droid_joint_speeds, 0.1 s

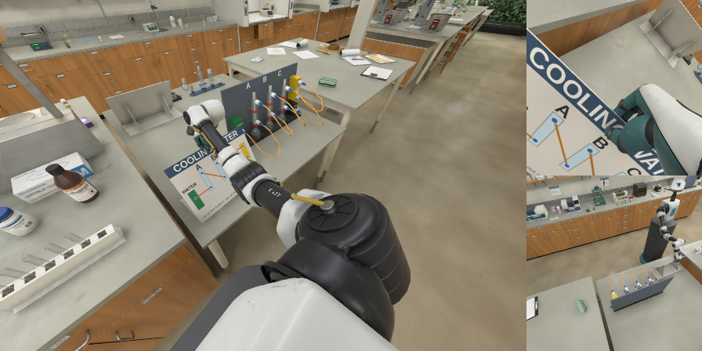R joints 49 18 61 21 -82 -16, 627 -375 249, -13 -1 -99, 98 13 -13, 0, tips 16 41 123, 20 54 125, 5 53 123, -12 51 121, -27 54 109. Torso joints 437. Base. Head -51 49. Camera 43 -64 777, 42 -51 -75, -77 -63 0

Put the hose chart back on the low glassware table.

[-0.01, 0.00, 0.02, 0.00, -0.01, 0.01, 1.00, -0.002, -0.080, 0.020, 0.011, 0.071, 0.020, 0.000, 0.030, 0.011, 0.001, 0.020, 0.010, -0.011, 0.011, 0.001, 0.000, 0.000, 0.000, 0.00, 0.00, 0.00]
